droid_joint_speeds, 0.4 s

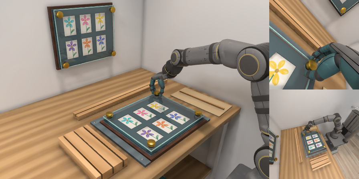R joints 8 21 -7 91 13 33 -16, 577 -99 49, -2 -1 -100, 99 -11 -2, 27, tips 12 19 105, 20 59 106, 5 59 105. Torso joints 420. Base. Camera 12 585 511, 64 -62 -45, -68 -73 2

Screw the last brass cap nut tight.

[0.63, 0.63, 0.59, -0.91, 0.34, 1.19, -1.87, 0.67, 0.003, -0.001, 0.001, 0.000, 0.000, 0.000, 0.000, 0.001, 0.003, 0.000, 0.000, 0.000, 0.000]
